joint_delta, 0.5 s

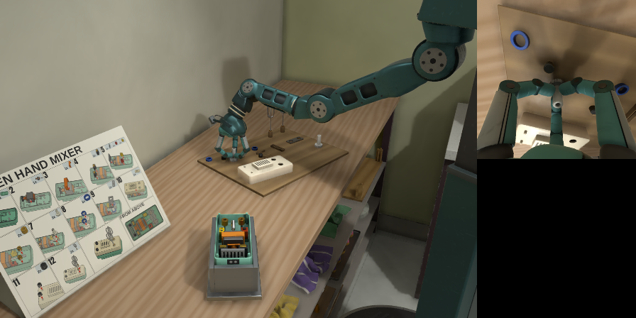R joints -21 52 46 34 -77 119, 610 268 24, 0 0 -100, -18 -98 0, 8, tips 0 -11 135, 12 7 136, -11 7 136. Torso joints 625. Base. Camera -552 998 702, 75 -49 -45, -55 -84 -1

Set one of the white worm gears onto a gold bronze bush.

R500504551494455531507t500522480i472484467m528484467 B500500500
